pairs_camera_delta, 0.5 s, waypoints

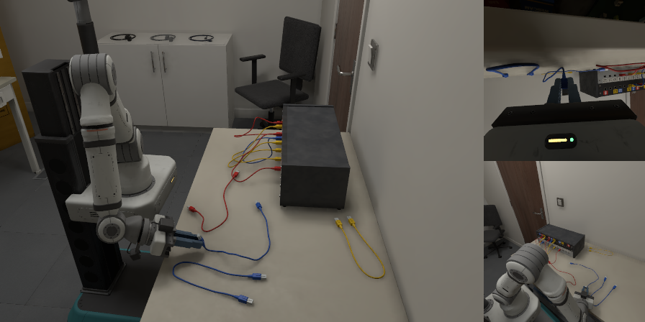R -120 216 1027, 91 24 33, -18 -50 85, 12. Base. Camera 745, -1 -86 -51

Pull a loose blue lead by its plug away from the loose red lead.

position x=+0 y=+0 z=+0 rotation rx=+0.0 ry=-0.1 rz=+0.1 grip=-12
